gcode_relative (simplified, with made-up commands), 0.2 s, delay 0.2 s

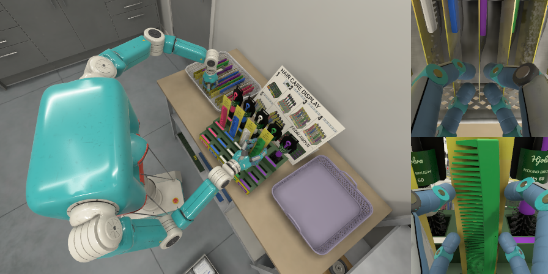R 599 -68 214, 91 42 -3, 28 -65 -71, 62, tips 0 -38 122, 38 0 123, 0 38 123, -38 0 122. L 523 434 50, 0 -1 -100, 91 -42 1, 16, tips 0 15 123, 14 0 123, 0 -15 123, -15 0 123. Base. Camera 276 -353 981, 14 44 -89, 97 -23 4

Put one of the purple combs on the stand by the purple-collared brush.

T1 G91 G1 X-0.7 Y0.4 Z-11.6 A-0.4 B0.3 C0.0 S47.3
T2 G91 G1 X0.3 Y0.4 Z0.7 A0.0 B0.0 C0.0 S4.9
T2 M100 (middle) 0.0 1.6 0.1
T2 M100 (ring) 1.4 0.0 0.1
